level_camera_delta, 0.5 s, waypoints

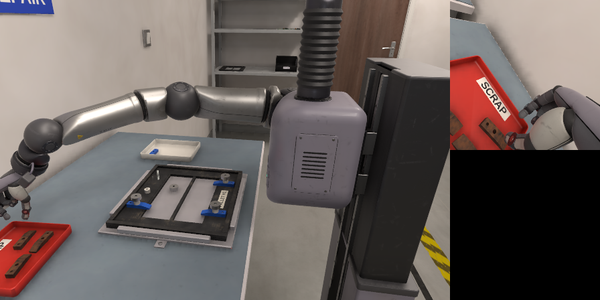R -451 388 545, 0 100 0, -100 0 -3, 15, tips 13 20 104, 13 58 105, 5 37 62, -8 34 55. Base. Camera 458, 0 40 92, 100 0 0

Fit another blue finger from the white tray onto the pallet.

R500500498500500500499t500500500i500499500m500500500r500500500 B501475513
